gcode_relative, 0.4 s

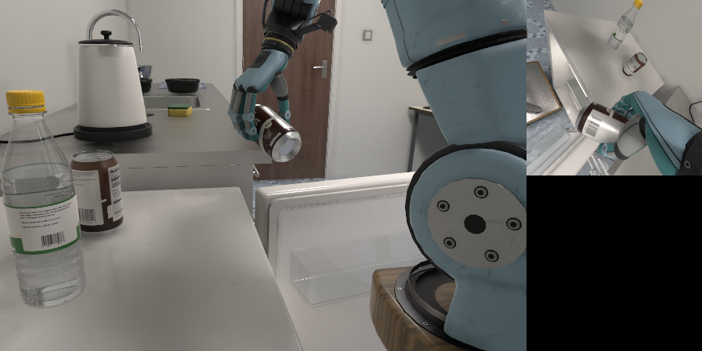R 360 -498 974, -15 -6 -99, 87 47 -16, 59, tips 16 6 125, 20 81 125, 4 80 125, -12 78 122, -28 76 109. Camera 498 219 1100, -18 -94 -28, -98 18 1

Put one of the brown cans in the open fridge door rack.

G91 G1 X-43.4 Y18.6 Z1.1 A-14.1 B-6.8 C-1.5 S44.3
M100 (thumb) -1.0 0.0 0.0
